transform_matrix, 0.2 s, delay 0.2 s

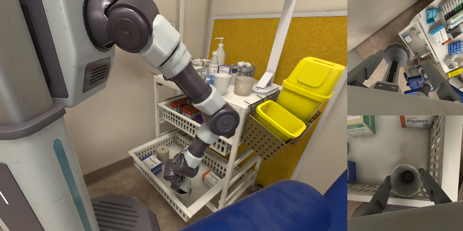R 241 -336 352, 39 -18 -90, -43 -90 0, 67. L 499 -54 1145, 0 0 -100, 0 -100 0, 104. Camera -340 -365 1064, 88 13 -46, 16 -99 2
right matrix: 0.814 -0.428 0.392 0.241 -0.387 -0.904 -0.184 -0.336 0.433 -0.002 -0.902 0.352; gripper: 0.067
left matrix: 1.000 0.000 -0.002 0.499 0.000 -1.000 0.002 -0.054 -0.002 -0.002 -1.000 1.145; gripper: 0.104

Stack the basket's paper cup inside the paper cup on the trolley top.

right matrix: 0.865 -0.284 0.413 0.238 -0.257 -0.959 -0.121 -0.363 0.430 -0.002 -0.903 0.450; gripper: 0.066
left matrix: 1.000 0.000 -0.001 0.499 0.000 -1.000 0.001 -0.054 -0.001 -0.001 -1.000 1.145
